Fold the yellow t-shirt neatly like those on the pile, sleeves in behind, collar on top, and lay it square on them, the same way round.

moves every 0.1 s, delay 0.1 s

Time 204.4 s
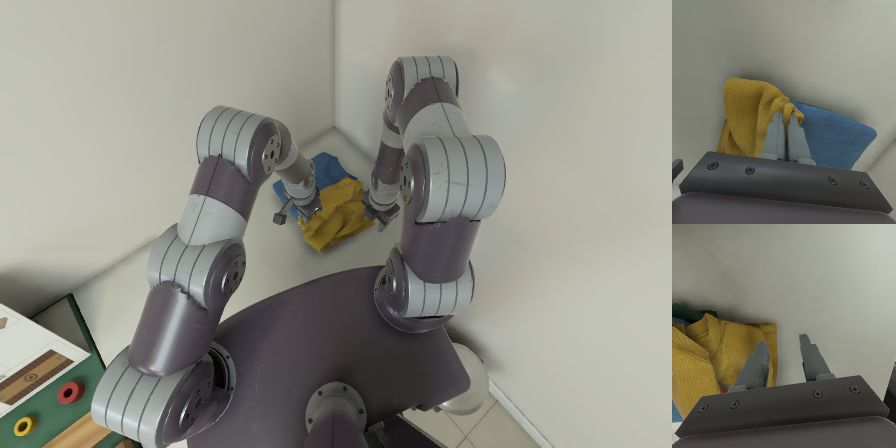C565 R528702349500600501563501422043e529576339 L478698350499600500430499571007e467579318

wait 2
R500501499
R500503499
R500505498499500500500e500506507
R501507498e500507514 Le500500500
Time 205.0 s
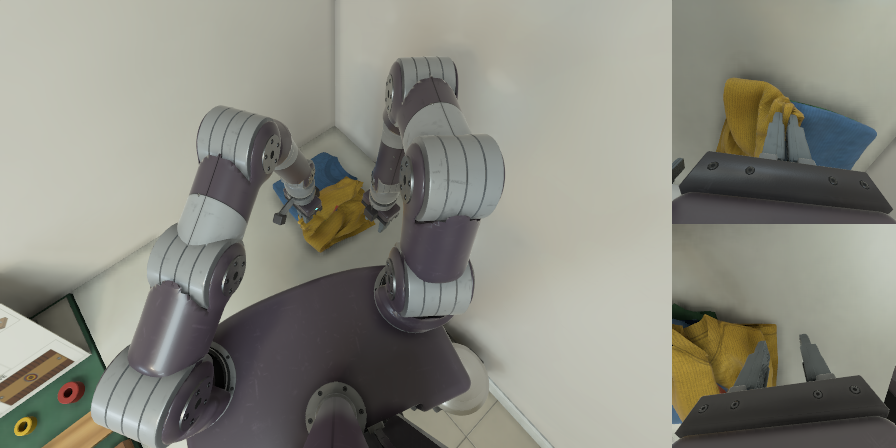C565 R528703349500600500563500423043e529577340 L478698350499600500430499571007e467579318

R501509499499500499500e499509520 Le500502500
R500510499499500499500e498510521 Le500501499
R500509498
R500509497
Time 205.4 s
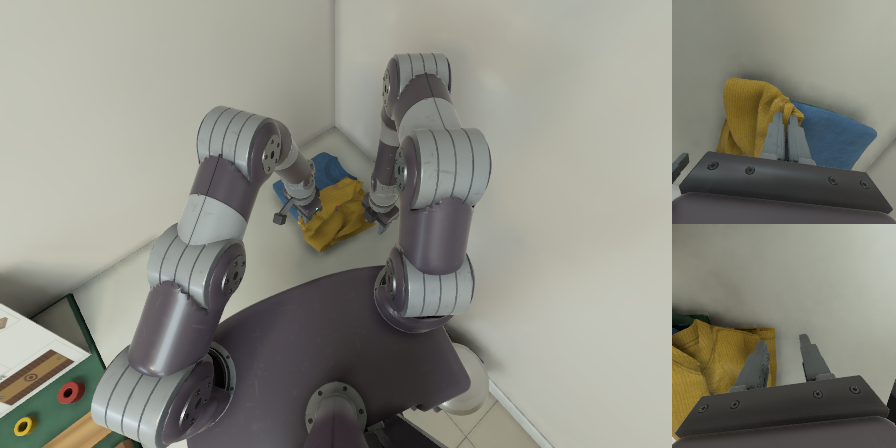C565 R529708349501600498563498423043e528581347 L478698349499600500430499571007e467579317

R500508499500500499500
R500508499
R499506499500500500500e500507504
R499504499e500505503
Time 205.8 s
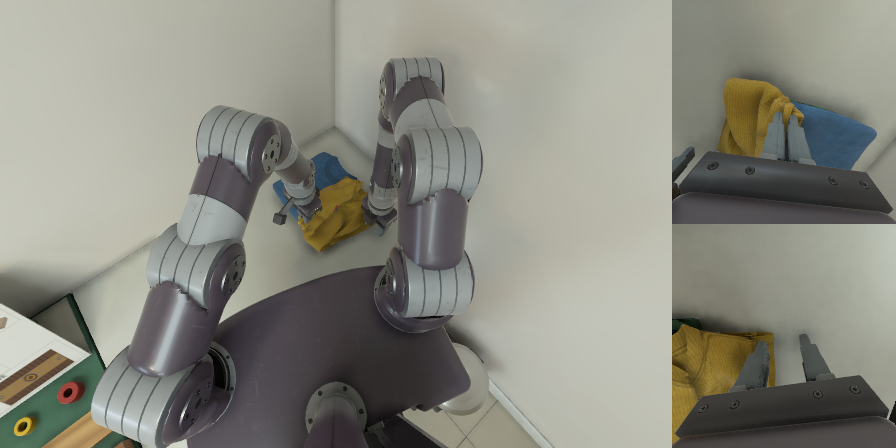C565 R529712349501600498563497423043e528585349 L478698349499600500430499571007e467579318

Re500502502
hold
hold
hold
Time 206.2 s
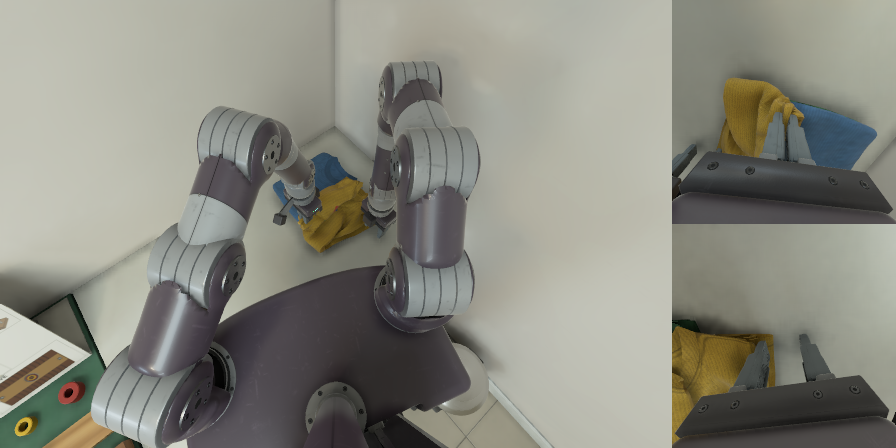C565 R529713349501600498563498423043e528586349 L478698349499600500430499571007e467579318

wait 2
R500500499
R500501499
hold
R499501499
R499501498
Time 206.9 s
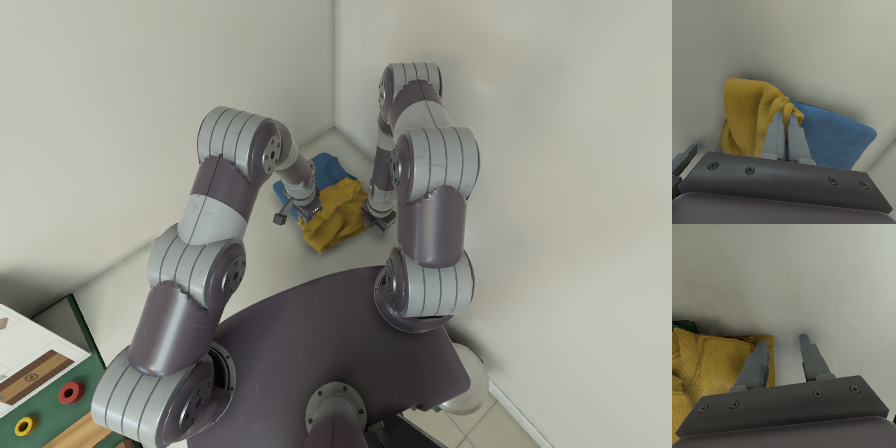C565 R529713349501600498563498423043e528587350 L478698349499600500430499571007e467579318

R499501498
R500501499
R500501499
R500501499
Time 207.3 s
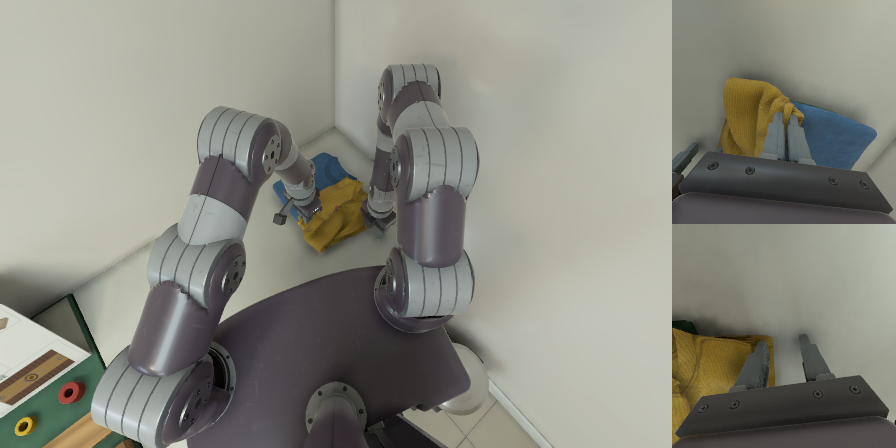C565 R529714349501600498563498423043e528588350 L478698349499600500430499571007e467579318

R499501499
R499501499
R500501499
hold
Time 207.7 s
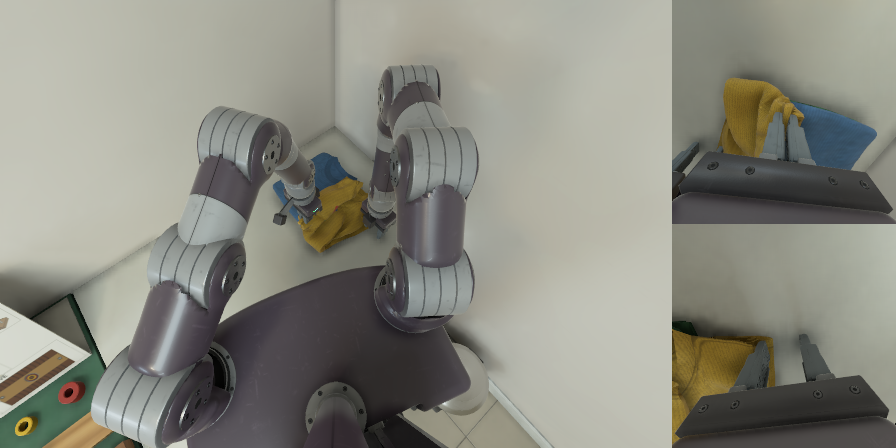C565 R529715349501600498563498423043e528588350 L478698350499600500430499571007e467579318

hold
hold
R501501499
R502501501
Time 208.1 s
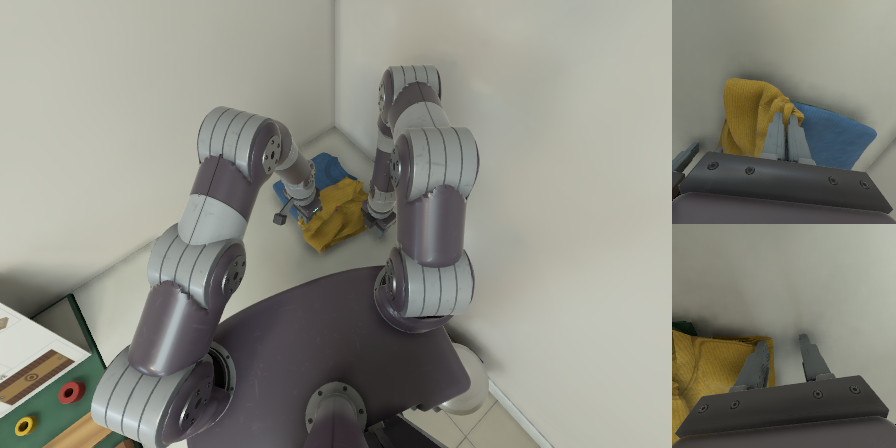C565 R529715349501600498563498423043e529588350 L478698350499600500430499571007e467579318

R503501502
R505501503
R506501504
R506501504
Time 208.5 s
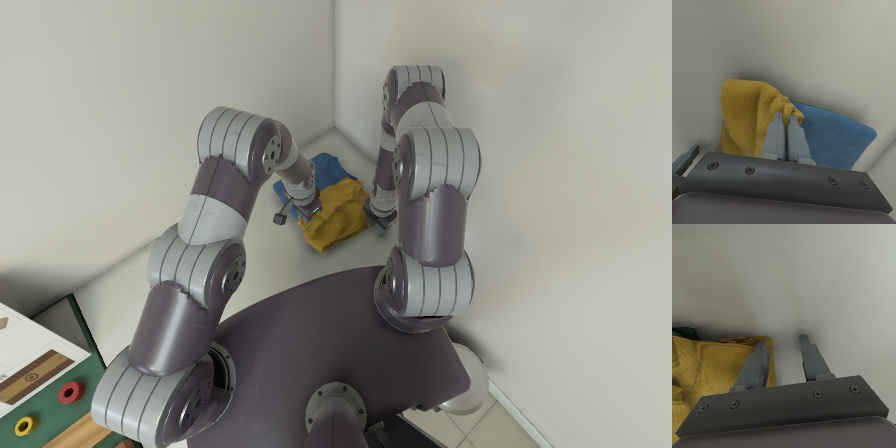C565 R531715351501600498563498423043e531588350 L478698350499600500430499571007e467579318

R507501504
R507501504
R507501504
R506501504
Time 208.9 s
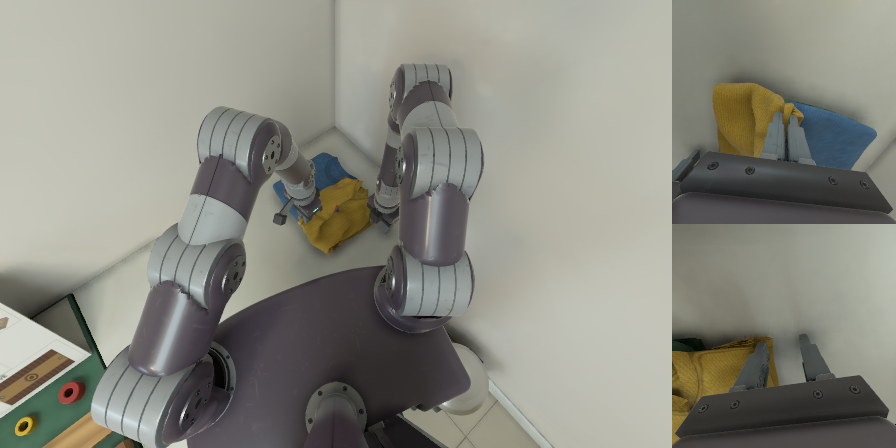C565 R534715354501600498563498423043e534588351 L478698350499600500430499571007e467579318

R506501503
R505501502
R504501501
R503501500
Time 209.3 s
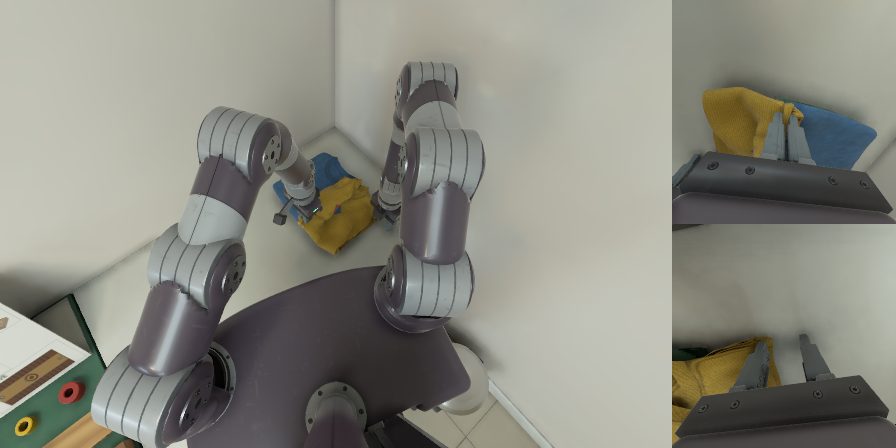C565 R537715356501600498563498423043e536588352 L478698350499600500430499571007e467579318

R501502500
hold
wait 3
R500501498
R500502498
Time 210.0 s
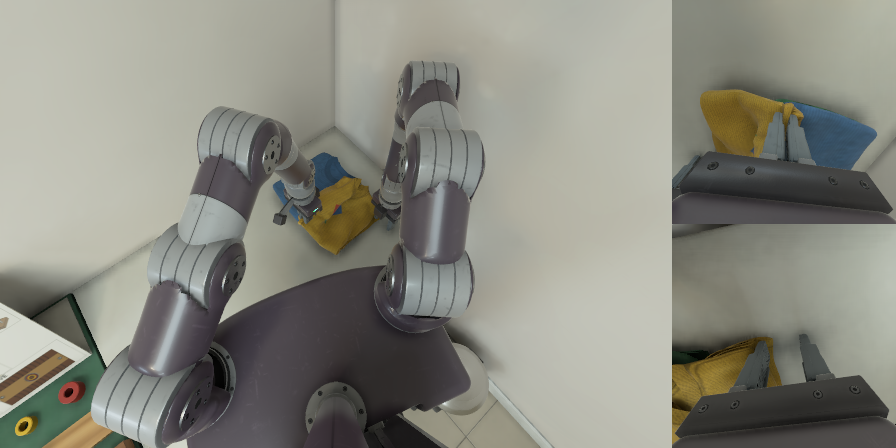C565 R537715356501600498563498423043e536588353 L478698350499600500430499571007e467579318

L500499499500500499500
R500503497
R501503495 L501500497
R503503493 L503500495
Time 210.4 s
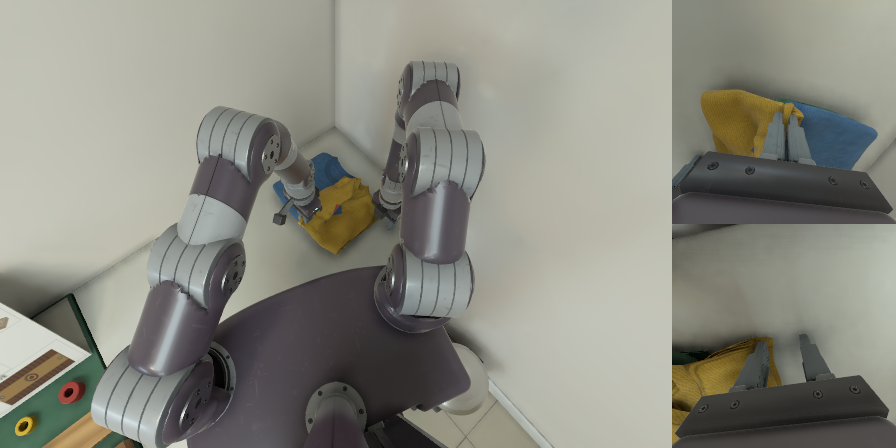C565 R538715356501600498563498423043e537588352 L478698350500600500430500571007e467579318

R504503491 L505500494
R505503489 L505501492
R506503487 L506502491
R507503487 L507502490
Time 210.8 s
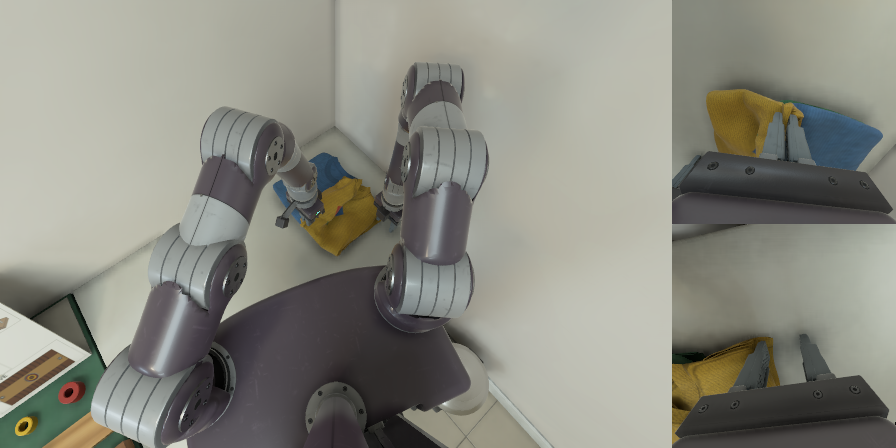C565 R540715354501600499563499423044e539588351 L480699347500600500430500571007e469579317

R507502487 L507503489
R508502486 L507504489
R508503486 L507504489
R508502486 L507505490
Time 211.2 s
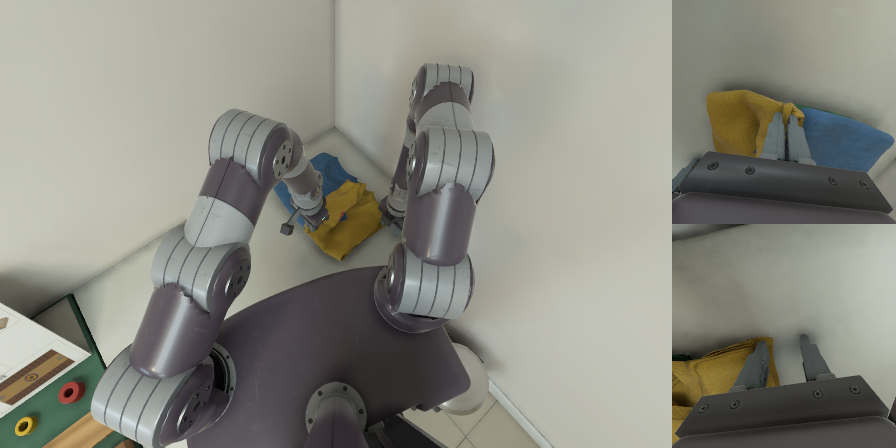C565 R543715350501600499563499423044e543588350 L483701343500600500430500571007e472580316

R507502487 L507506490
R506503489 L506506491
R506503489 L505506492
R505502490 L504505493
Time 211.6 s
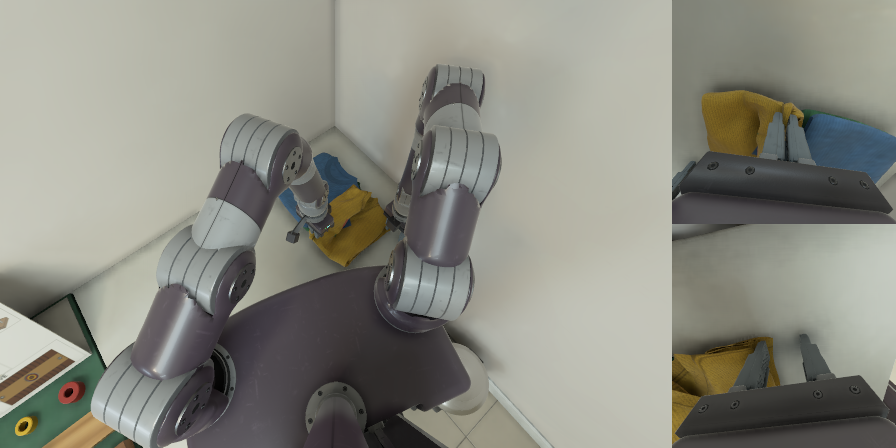C565 R546715346501600499563499423044e547588349 L486704339500600500430500571007e475581315

R504502492 L504504494
R503503494 L503502496
R501502495
hold
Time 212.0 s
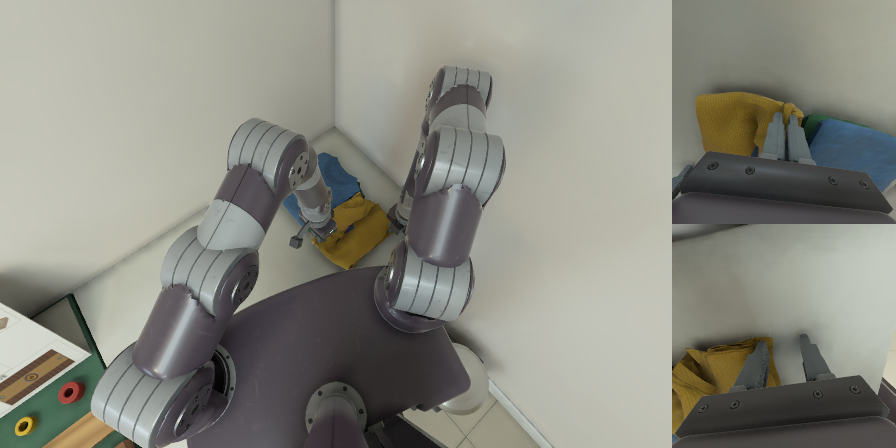C565 R548715344501600499563499423044e548589349 L487705337500600500430500571007e476582315

hold
hold
R501503495 L501500497
R502503494 L502501495
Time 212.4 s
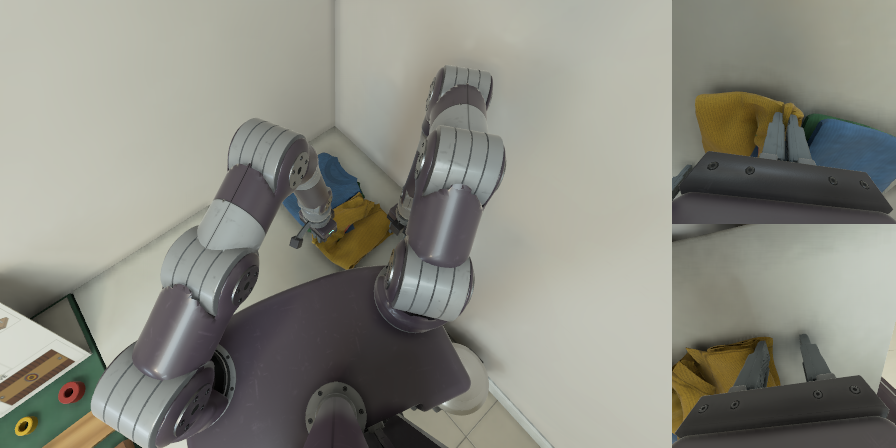C565 R548715344501600499563499423044e549589349 L488706337500600500430500571007e477582315

R504502492 L504502493
R506503490 L505502492
R506503489 L506503491
R507502488 L507503490
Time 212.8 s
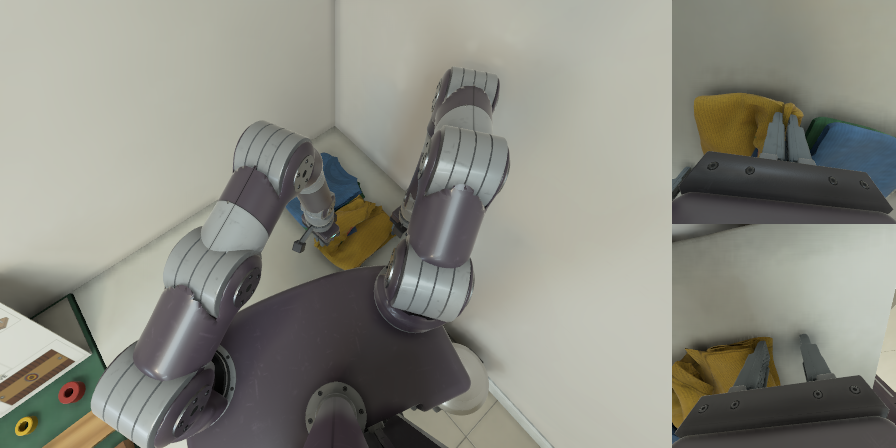C565 R550715341501600499563499423044e552589348 L490707334500600500430500571007e479583314

R508503488 L508504489
R508503488 L508504489
R508503486 L508504488
R509503486 L508503488
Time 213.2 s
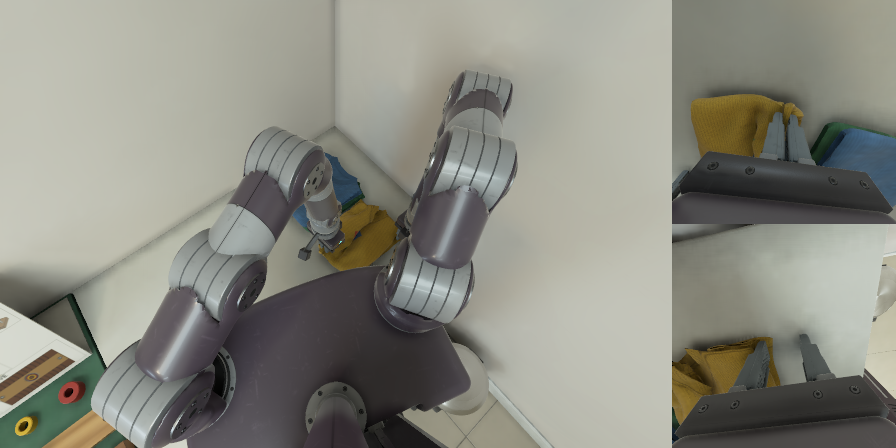C565 R554715337501600499563499423044e557589346 L493709330500600500430500571007e483584312

R509503486 L509503488
R509503487 L508503488
R508503487 L507503489500500499500
R508503488 L507503490
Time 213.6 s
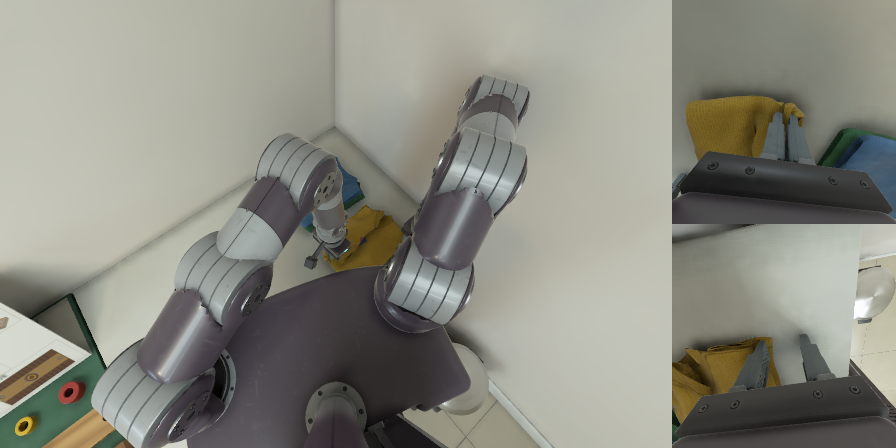C565 R558715333501600499563499423044e562589343 L496710325500600501430500571007e486585310

R507503490 L506502490500500500500
R506503491 L506501491
R505503492 L505501494
R503503493 L503501495
